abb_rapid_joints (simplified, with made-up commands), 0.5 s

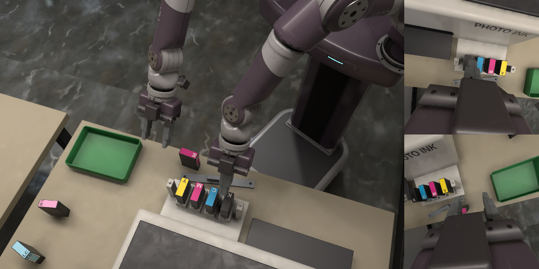R joints 0 47 4 102 -78 -9 62, 584 -152 995, 48 15 -87, 31 -95 1, 50. L joints -22 45 16 90 109 -22 -69, 562 67 978, 46 19 -87, 39 -92 0, 0. Torso joints 809. Base. Camera 780 279 1793, -31 -38 -87, -70 72 -7
T_ROB_R: MoveAbsJ [-0.5,46.7,4.4,101.8,-78.0,-8.7,62.1], v10, fine, tool0;
T_ROB_R: g_MoveTo 50.0;
T_ROB_L: MoveAbsJ [-22.5,44.9,16.0,89.8,109.0,-21.9,-68.9], v10, fine, tool0;
T_ROB_L: g_MoveTo 0.0;
Set_torso [809.4];
Set_base [0.0,0.0,0.0];

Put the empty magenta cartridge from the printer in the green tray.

T_ROB_R: MoveAbsJ [-7.7,45.4,12.0,95.3,-67.1,-6.4,55.8], v150, fine, tool0;
T_ROB_R: g_MoveTo 33.0;
T_ROB_L: MoveAbsJ [-16.3,30.8,28.9,96.7,89.7,-16.7,-56.0], v150, fine, tool0;
T_ROB_L: g_MoveTo 84.0;
Set_base [0.1,0.0,0.0];
